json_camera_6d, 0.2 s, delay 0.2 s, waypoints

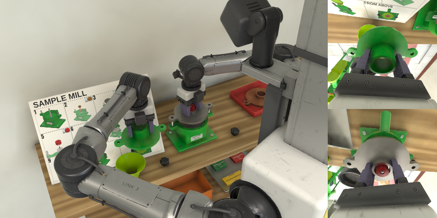R 101 -3 1380, 4 77 64, 76 -44 48, 44. L -78 64 1221, 5 77 64, 96 -20 18, 57. Base. Camera 1026, -5 -77 -64
{"right": {"position": [0.101, -0.003, 1.380], "rotation": [-0.650, -0.462, 0.604, 0.759, -0.441, 0.480], "gripper": 0.044}, "left": {"position": [-0.078, 0.064, 1.221], "rotation": [-0.265, -0.605, 0.751, 0.963, -0.205, 0.175], "gripper": 0.057}, "base": [0.000, 0.000, 0.000]}

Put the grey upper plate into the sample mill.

{"right": {"position": [0.100, 0.000, 1.383], "rotation": [-0.652, -0.459, 0.603, 0.757, -0.442, 0.481], "gripper": 0.034}, "left": {"position": [-0.078, 0.062, 1.221], "rotation": [-0.269, -0.601, 0.752, 0.962, -0.206, 0.179], "gripper": 0.047}, "base": [0.000, 0.000, 0.000]}
